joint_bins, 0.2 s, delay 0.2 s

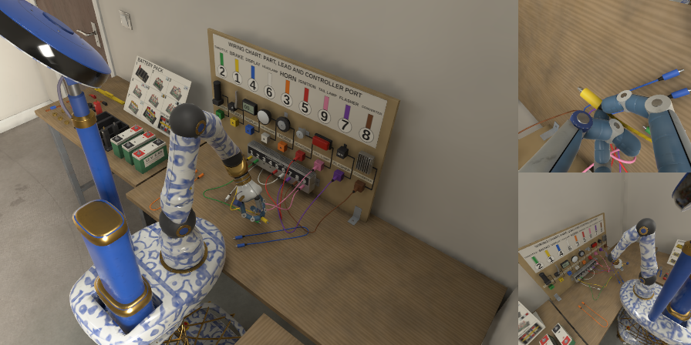R joints 19 8 27 142 -51 49 -34, 333 -103 145, 0 -54 -84, 12 83 -54, 14, tips 0 28 100, 9 0 133, -8 1 133. Torso joints 525. Base. Camera -415 -755 1236, 56 50 -66, 67 -74 1

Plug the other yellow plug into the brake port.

115 112 138 117 147 141 110 22 128 128 128 128 128 128 128 128 128 128 128 128 128
